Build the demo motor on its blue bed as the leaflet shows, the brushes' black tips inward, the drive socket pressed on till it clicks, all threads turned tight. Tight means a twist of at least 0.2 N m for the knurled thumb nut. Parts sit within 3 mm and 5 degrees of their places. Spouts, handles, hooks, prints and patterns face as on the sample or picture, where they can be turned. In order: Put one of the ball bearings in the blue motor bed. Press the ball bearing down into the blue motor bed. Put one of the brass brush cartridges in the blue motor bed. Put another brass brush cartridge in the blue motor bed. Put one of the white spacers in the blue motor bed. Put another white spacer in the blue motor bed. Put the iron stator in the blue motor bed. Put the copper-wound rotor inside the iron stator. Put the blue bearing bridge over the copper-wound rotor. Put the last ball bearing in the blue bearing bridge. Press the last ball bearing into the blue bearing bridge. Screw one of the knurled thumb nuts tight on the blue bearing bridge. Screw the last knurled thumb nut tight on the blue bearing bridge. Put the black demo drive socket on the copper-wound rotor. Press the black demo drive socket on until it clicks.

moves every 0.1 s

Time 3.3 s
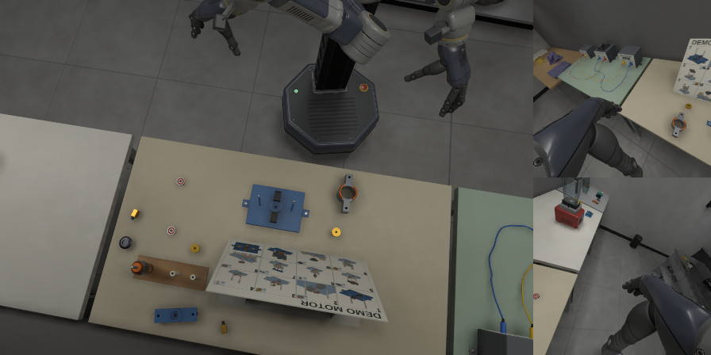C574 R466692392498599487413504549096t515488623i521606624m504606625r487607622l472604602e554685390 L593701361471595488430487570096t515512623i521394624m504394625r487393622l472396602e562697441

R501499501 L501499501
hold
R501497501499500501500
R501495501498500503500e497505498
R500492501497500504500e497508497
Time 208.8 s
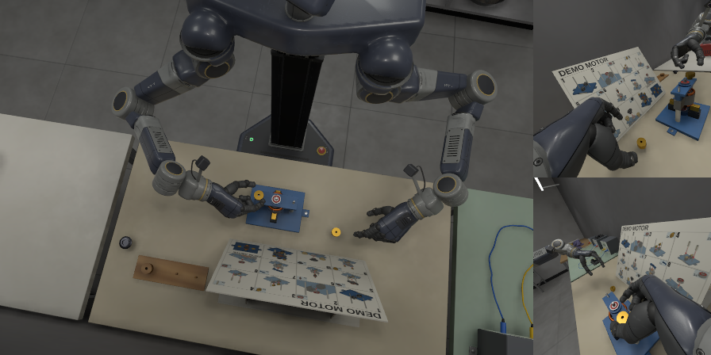C574 R489744310571559540549500413023t515521624i515573626m506543574r490541566l479539559e400741374 L564756291449586507558528577043t515493625i515414626m506456575r490459566l479461560e636726377

R469487506491510505500e489493532 L477516498496509484500t500493500i500511500e507478469
R457496508489511505500e494502544 L477516499496508484500t500496500i500504500
R452503509488510505500e501508549 L478517499495507483500t500498500i500504500
R451508509489510505500 L479518499495507483500t500497500
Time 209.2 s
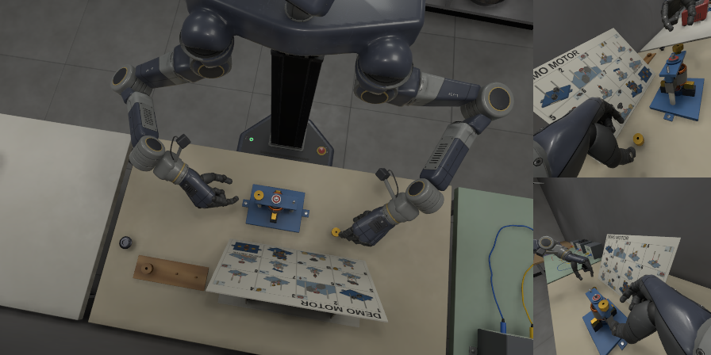C574 R470742312570569516534487407023t515521624i515573626m506543574r490541566l479539559e397741392 L554765290476597507574514566030t515485625i515423626m506456575r490459566l479461560e638716363

R451511507490510505500 L482519499495507484500t500497500
R451512507490509506500 L485521499495506484500t500497499i500505499
R452512508490508506500e517512535 L489521500495505486500t500498500i500500499
R454512508489508505500e519511531 L494519501497503491500i500499500
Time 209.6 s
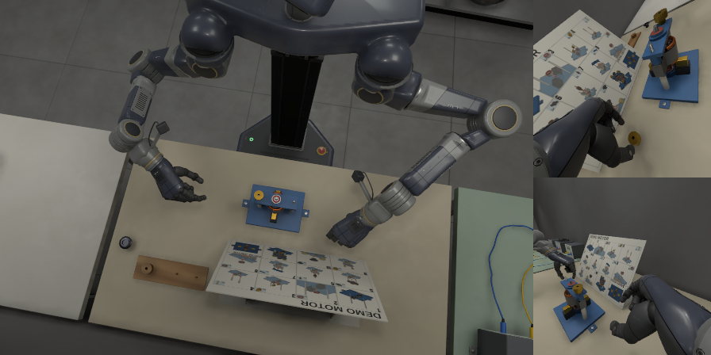C574 R451747314566575497523476406023t515521624i515573626m506543574r490541566l479539559e404748410 L549773289496600502581502559025t515482624i515427625m506456574r490459566l479461560e635708348

R457511507490507504500 L498515501499501496500
R468508506493505504500 L501509501
R480505504496503503500 L501503501
R491502502 L501500501499500500500
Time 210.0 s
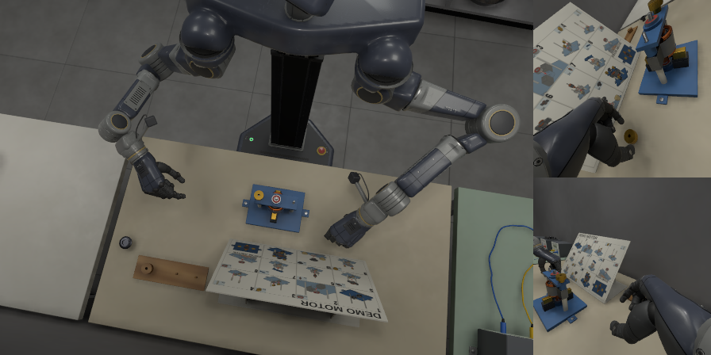C574 R435751316561578483516466407023t515521624i515573626m506543574r490541566l479539559e411752418 L549777289500600501581500558026t515482625i515425625m506456574r490459566l479461560e634709346

L500499501
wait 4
R501500501
hold
R501499501
R501499501
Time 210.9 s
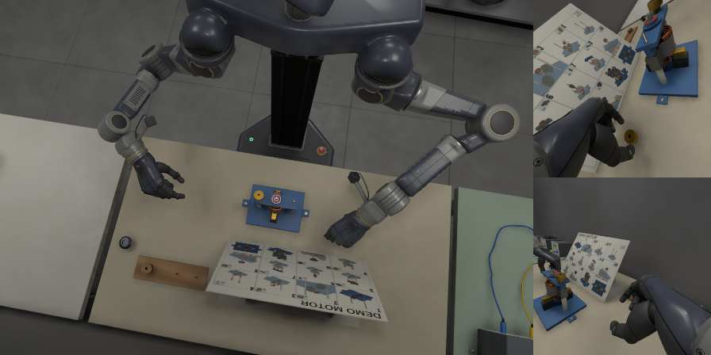C574 R436751316561578483517467407023t515521624i515573626m506543574r490541566l479539559e411752418 L549777289500600500581500558026t515482625i515425625m506456574r490459566l479461560e634709346

hold
hold
L500504501
L501508501500501500500
L501511500
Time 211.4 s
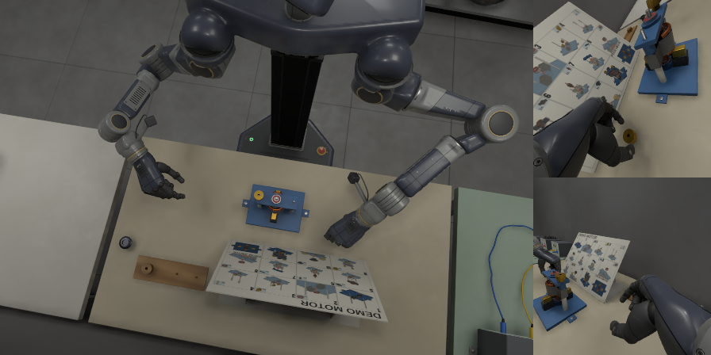C574 R436751316561578483517467407023t515521624i515573626m506543574r490541566l479539559e411752418 L549779289500600500582500558026t515482625i515425625m506456574r490459566l479461560e634711346

L500511501
L500509501e499502498
L500506501
L500503501
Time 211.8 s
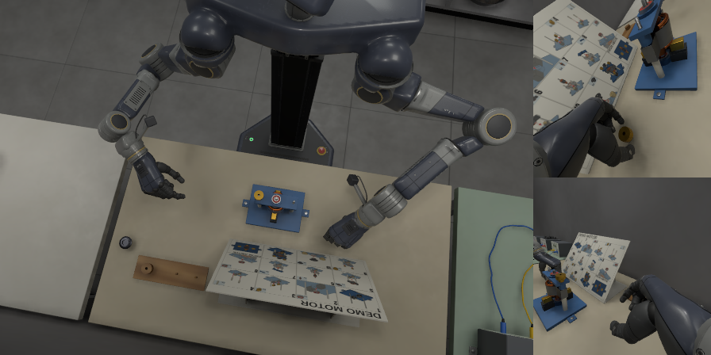C574 R436751316561578483517467407023t515521624i515573626m506543574r490541566l479539559e412752418 L549783289500600500582500557026t515482625i515425625m506456574r490459566l479461560e633712345

L500501501
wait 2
Lt500495500i500504500
L501499501500499500500i500505500
Lt500495500i500505500
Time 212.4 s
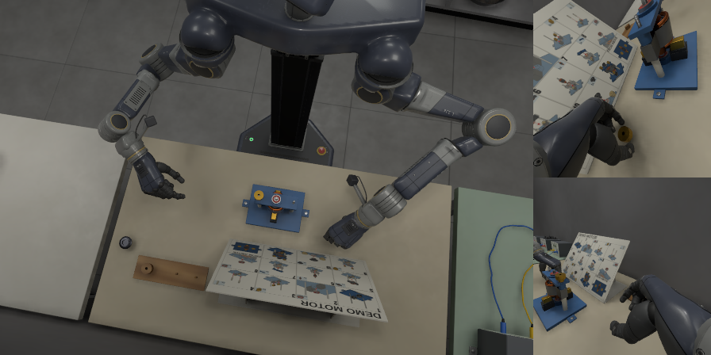C574 R436751316561578483517467407023t515521624i515573626m506543574r490541566l479539559e412752418 L549784289500600500582500558021t515478625i515428625m506456574r490459566l479461560e633712345

Lt500495500i500505500
Lt500495500i500505500
Lt500495500i500505500
Lt500495500i500505500
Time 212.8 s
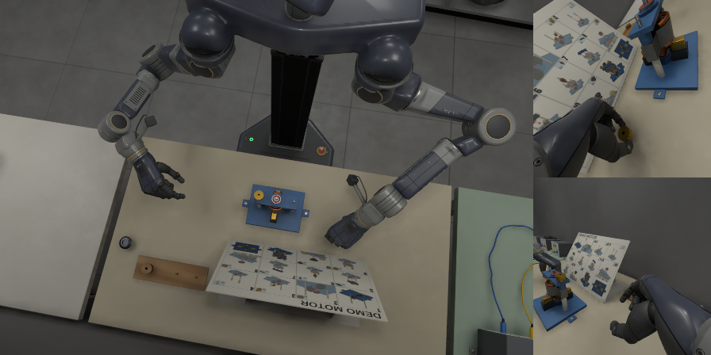C574 R436751316561578483517467407023t515521624i515573626m506543574r490541566l479539559e412752418 L549784289500600500581500558013t515473625i515433626m506456574r490459566l479461560e633712345

Lt500499500i500503500
Lt500495498i500506498m500500499l500500499
Lt501489497i501511497m500500497r500500497l500500498
Lt501484495i502514495l501500497
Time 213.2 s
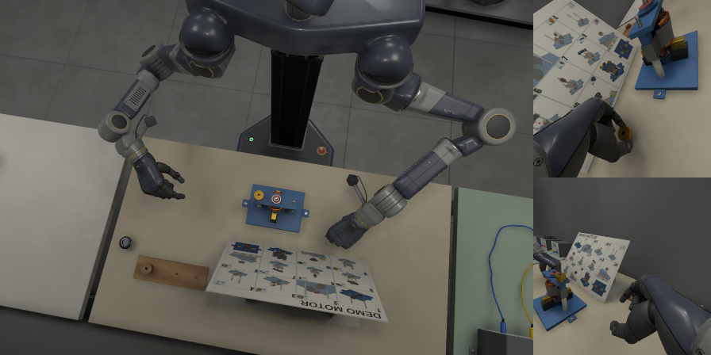C574 R436751316561578483517467407023t515521624i515573626m506543574r490541566l479539559e412752418 L549784289500600500581500558011t515472624i515435625m506456573r490459565l479461559e633712345

Lt501485496i502513496m500500497r500500497
Lt501485496i502514496m500500497r500500497l501499497
Lm500500497r500500497
L500498501m500500497r500500497l500500498
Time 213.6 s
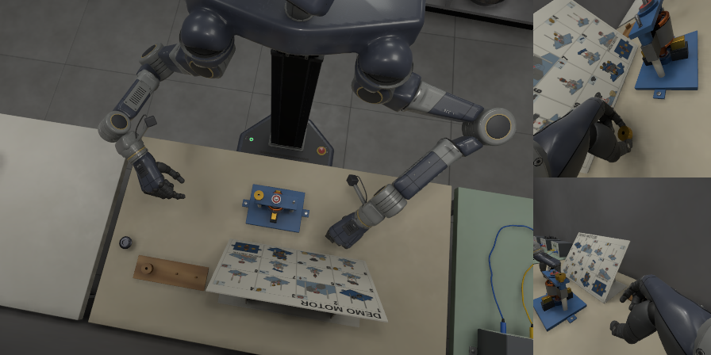C574 R436751316561578483517467407023t515521624i515573626m506543574r490541566l479539559e412752418 L549784289500600500581500558010t515471624i515435625m507456569r490460561l479460555e633712345

L500491501m500500497r500500497l500500498
L498482502500498500500
L491470505500495500500m500500497r500499497l500499498
L483460510500492500500
